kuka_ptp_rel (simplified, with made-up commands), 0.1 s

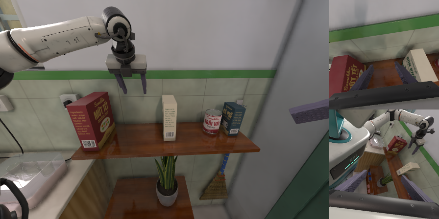R joints 86 38 -25 121 -61 90 -19, 293 -47 280, 7 79 -60, 89 22 40, 128. L joints -21 123 50 98 -87 94 64, 489 440 245, 45 35 -82, 60 -80 -1, 78. Torso joints 387. Camera 147 51 370, 76 50 -40, 55 -84 0

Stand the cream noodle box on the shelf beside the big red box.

R: PTP_REL {A1 0.04, A2 -0.01, A3 0.01, A4 -0.06, A5 0.02, A6 0.03, A7 -0.01}
L: PTP_REL {A1 -2.79, A2 3.38, A3 1.20, A4 -1.83, A5 0.59, A6 -1.15, A7 1.85}
